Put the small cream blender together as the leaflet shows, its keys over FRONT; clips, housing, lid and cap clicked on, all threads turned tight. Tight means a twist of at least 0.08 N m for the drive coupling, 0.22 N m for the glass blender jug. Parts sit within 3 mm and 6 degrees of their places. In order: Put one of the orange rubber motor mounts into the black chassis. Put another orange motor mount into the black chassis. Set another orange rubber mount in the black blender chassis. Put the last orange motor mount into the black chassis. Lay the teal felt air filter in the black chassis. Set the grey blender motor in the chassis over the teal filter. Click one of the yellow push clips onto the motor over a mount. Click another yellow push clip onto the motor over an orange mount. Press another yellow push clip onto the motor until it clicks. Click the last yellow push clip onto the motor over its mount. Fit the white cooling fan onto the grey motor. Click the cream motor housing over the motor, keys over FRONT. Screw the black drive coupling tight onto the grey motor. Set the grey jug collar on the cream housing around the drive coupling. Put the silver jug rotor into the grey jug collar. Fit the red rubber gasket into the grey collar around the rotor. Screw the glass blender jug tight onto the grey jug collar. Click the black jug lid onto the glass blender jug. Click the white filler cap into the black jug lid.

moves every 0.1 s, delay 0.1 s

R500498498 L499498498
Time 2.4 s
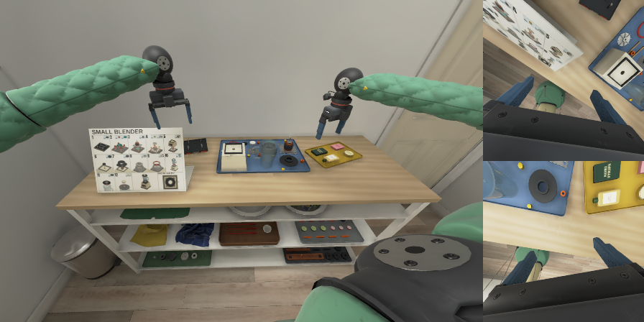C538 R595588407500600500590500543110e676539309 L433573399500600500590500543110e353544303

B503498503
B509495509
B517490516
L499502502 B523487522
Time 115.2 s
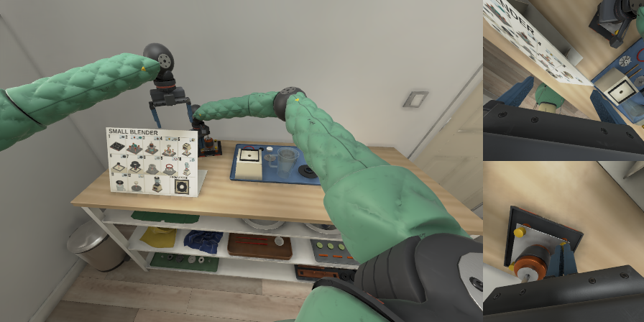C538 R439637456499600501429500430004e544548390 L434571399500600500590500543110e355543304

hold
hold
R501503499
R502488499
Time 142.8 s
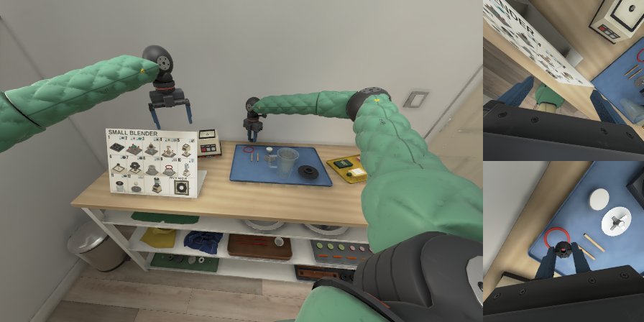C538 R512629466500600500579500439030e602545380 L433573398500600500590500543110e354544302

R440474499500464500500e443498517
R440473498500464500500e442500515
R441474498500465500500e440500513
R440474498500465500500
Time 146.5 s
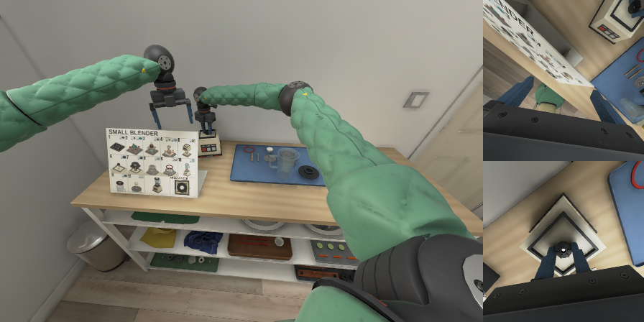C538 R448619466500600500589500454030e548543388 L434573398500600500590500543110e355543302

R500499498500557500500e484503499
R500499498500558500500
R500499498501556500500
R500499498500557500500
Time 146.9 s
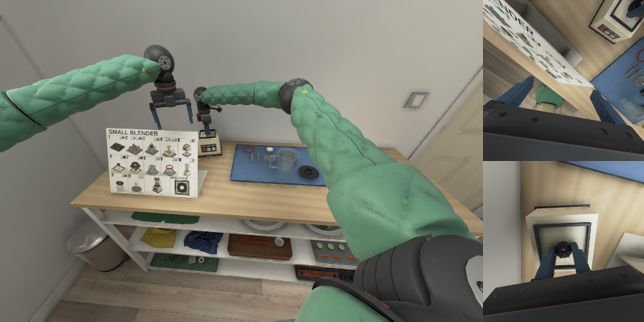C538 R448619466500600500525500403030e548541388 L434573398500600500590500543110e355543302

R500499498500557500500e483503499
R500499498500558500500
R500499498500557500500
R500499498500557500500
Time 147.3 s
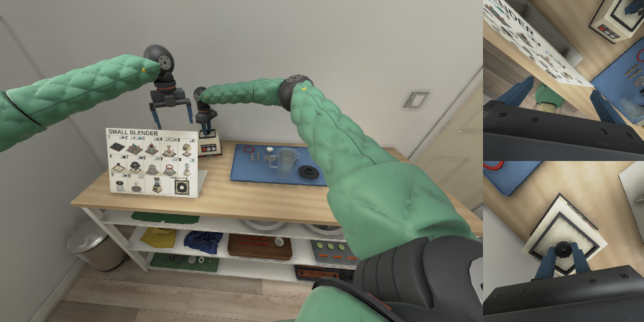C538 R448618466500600500445500417030e547538388 L434573398500600500590500543110e355543302

R500499498500557499500e481501498
R500499498500556499500
R500499498500557500500
R500498498500558500500
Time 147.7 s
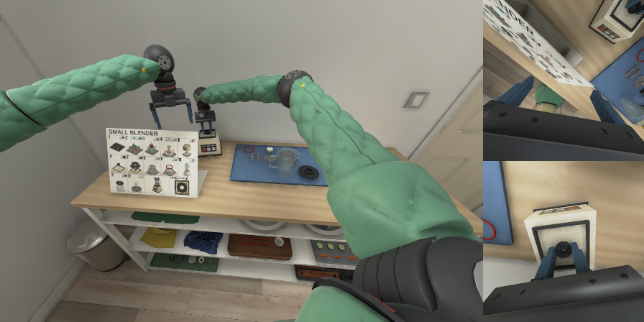C538 R448619466500600500401500483030e546535387 L434573398500600500590500543110e355543302

R500498498500556500500
R500498498500558500500
R500498498500558500500e480502499
R500498498500557500500
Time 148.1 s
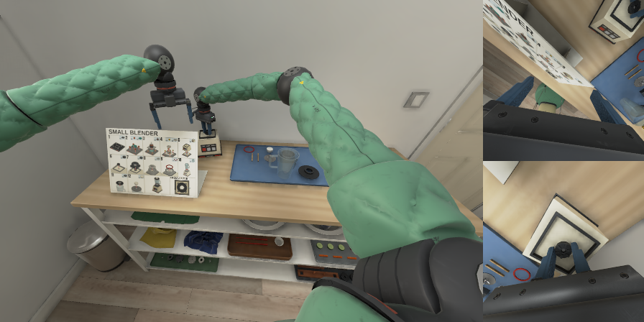C538 R448619466500600500422500563030e545532387 L434573398500600500590500543110e355543302

R500498498500556500500
R500498498500557500500
R500498498500556500500
R500498498500541500500
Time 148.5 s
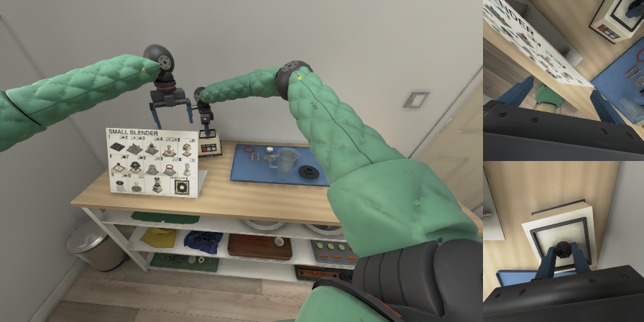C538 R448619466500600500494500600030e543528386 L434573398500600500590500543110e355543302

R500498498500517499500
hold
R500498498500500500500
R500498498500500500510
